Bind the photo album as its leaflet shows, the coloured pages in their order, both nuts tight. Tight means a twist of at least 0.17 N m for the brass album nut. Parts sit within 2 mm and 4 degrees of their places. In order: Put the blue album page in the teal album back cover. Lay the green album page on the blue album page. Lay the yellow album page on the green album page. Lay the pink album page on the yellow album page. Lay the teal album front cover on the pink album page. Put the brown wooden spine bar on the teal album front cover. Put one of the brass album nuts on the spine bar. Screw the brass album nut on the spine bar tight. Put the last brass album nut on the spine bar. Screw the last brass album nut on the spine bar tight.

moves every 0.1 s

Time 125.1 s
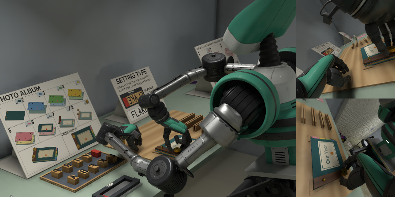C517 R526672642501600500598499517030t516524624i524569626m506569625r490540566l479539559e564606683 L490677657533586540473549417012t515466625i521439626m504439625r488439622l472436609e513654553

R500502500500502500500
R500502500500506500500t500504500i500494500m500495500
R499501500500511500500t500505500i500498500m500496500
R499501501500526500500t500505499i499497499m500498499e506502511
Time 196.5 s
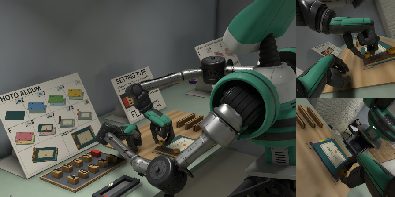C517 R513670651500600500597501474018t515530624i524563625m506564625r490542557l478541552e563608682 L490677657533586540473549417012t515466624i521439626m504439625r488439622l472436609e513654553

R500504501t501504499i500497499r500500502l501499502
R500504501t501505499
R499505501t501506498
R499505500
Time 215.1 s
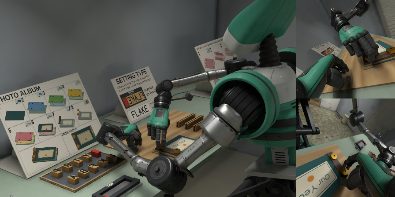C517 R514673652499600499490499400030t515524624i524570625m506569625r490540566l478540559e591616710 L490677657533586539473549417013t515467624i521439626m504439625r488439622l472436609e513655553

R497500500500438500500
R498501500501438499500e451495457 Lt497517503
R498501500501438500500e453487453
R497500500502438500500
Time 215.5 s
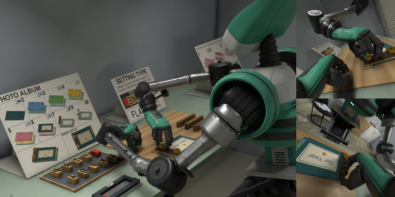C517 R513674652500600497570498428030t515524624i524570625m506569625r490540566l479540560e573615694 L490677657533586540473549417012t515466624i521439626m504439625r488439622l472436609e513654553

R498499500502438500500
R499500500502452499500
R498500501502476499500
hold
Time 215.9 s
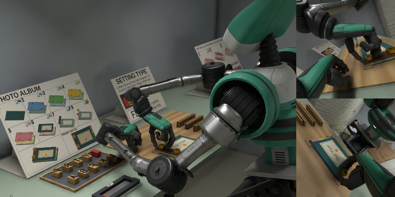C517 R513673651502600499596498474030t515524624i524570625m506569625r490540566l479540560e564613681 L490677657533586540473549417012t515466624i521439626m504439625r488439622l472436609e513654553

Lt497518502
R499500501
Lt497518502
Rt500503500i500498500m500497500
R499500501t500504500i500496500m500496500
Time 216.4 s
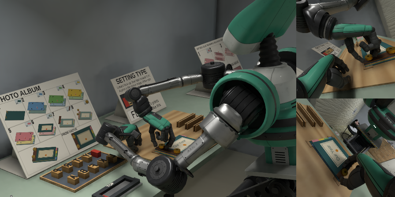C517 R513673652502600500596498473028t515525624i524569625m506568625r490540566l479540560e563613680 L490677657533586540473549417012t515466624i521439626m504439625r488439622l472436609e513654553

R499500501500503500500t500504500m500496500
R499500501500508500500t500504500i500496500m500495500
R499500501500516500500t500503500i500496500m499500500
R499501501500532500500t500501500i500499500m500499499
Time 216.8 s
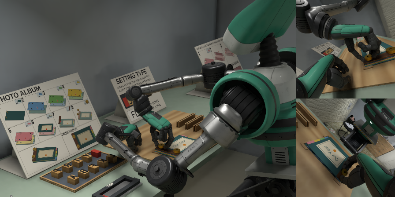C517 R513673652502600500591499458021t515529624i524564625m506566626r490540566l479540560e564614682 L490677657533586540473549417012t515466624i521439626m504439625r488439622l472436609e513654553

R500501501500548501500t501506498i499498499m500496498r500500499l500500499e523507536
R500501502499556500500t501512496i499495498m500492497r500500497l500500497
R501500502499557500500t502519493i498491497m499489496
R501500501499557500500t503521493i498490497m499488496r500500497l501500497e543505543
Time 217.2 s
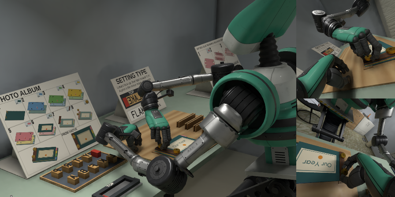C517 R513673652501600500537499407016t515532623i523563625m506564625r490540563l479540557e576617697 L490677657533586540473549417012t515466624i521439626m504439625r488439622l472436609e513654553

R501500501499558501500t503522492i498489497m500487495r500500497
R500500501499558501500t503522492i499488497m500487495l501500498e546495535
R500500500499557501500t502521492r500500497l500500498
R500500500499553500500t502519493i498490496m499488495l500500498
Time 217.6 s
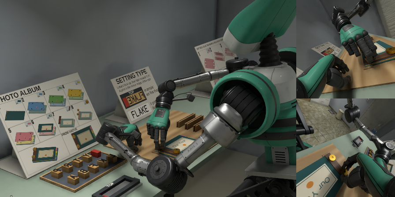C517 R513673652500600499459499409016t515532623i524563625m506564625r491540560l479540554e593616711 L490677657533586540473549417012t515466624i521439626m504439625r488439622l472436609e513654553

R500500500499548500500t502517494i498491497m500489496r500500497l500500498
R500500500500545500500t502516495i498492498m500490497l500501498
R500500500500543501500t502514496i499493498m500491497r499501498
R500500499500543501500t501513496l500501499
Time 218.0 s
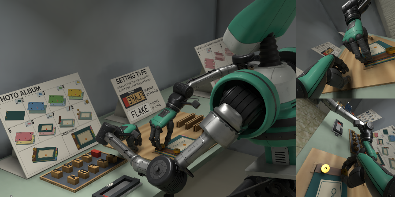C517 R514673651499600500414499450017t515532624i524563625m506564625r490540557l479541552e600611716 L490677657533586540473549417012t515466624i521439626m504439625r488439622l472436609e513654553

R500500499500546500500t501512496i499494498m499492497l500501499
R499500498500550500500t501511497i499495499r500501499
R498500499500554500500m500493497l500501499
R497500499500556500500i499495498r500502499
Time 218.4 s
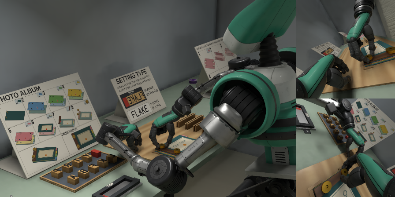C517 R514673651499600500400499508017t515531624i524563625m506564625r490541557l478542551e596615713 L490677657533586540473549417012t515466624i521439626m504439625r488439622l472436609e513654553

R498500499501557500500t502511497e459516472 Lt498518503
R498500499501558500500
R498500499501558499500e458513461
R498500499500557499500t502513496m500493497e459498461
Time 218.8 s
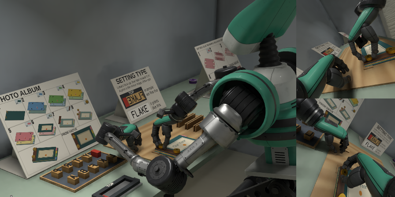C517 R513673651498600500444499583017t515531624i524563624m506564625r490543556l478542551e581622701 L490677657533586540473549417012t515466624i521439626m504439625r488439622l472436609e513654553

R499499499501542499500e469488471
Lt497518502
R500499500501505498500
Rt502509497i499497499m499494497
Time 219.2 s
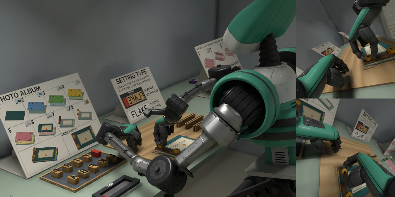C517 R513673651499600502469498595017t515531624i524563625m507564625r490543556l478542551e573619693 L490677657533586540473549417012t515466624i521439626m504439625r488439622l472436609e513654553

hold
Rt501508498m500494498
R499500500500499500500t500504499i500498499m500497499 Lt497518502
R499500501500497500500t499500500i501500500m501500500e500492503
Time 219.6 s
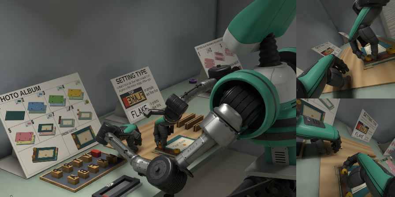C517 R513673650499600502468498595018t515531624i524563624m506564625r490543556l478542551e573619693 L490677657533586540473549417012t515466624i521439626m504439625r488439622l472436609e513654553

R500500501500489500500t500499500i500501500m500501500e502483509
R500500501500480500500t500499500i500502500m500502500
R500500501499465500500t500498500i500503500m500502500e519483524
R500500501499450499500t500497500i500503500m500504500
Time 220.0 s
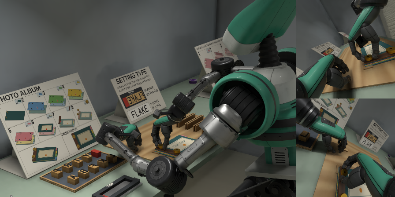C517 R513673650499600501437498577023t515528624i524566625m506567625r490543556l478542551e576613699 L490677657533586540473549417012t515466624i521439626m504439625r488439622l472436609e513655553

R501500502499441500500t500497500
R501501502500439500500r500500501l500500501
R501501502500441500500t500498500i500501500r500500503l500498504
R500500502499444500500i500502500r500499503l500499503e534486520
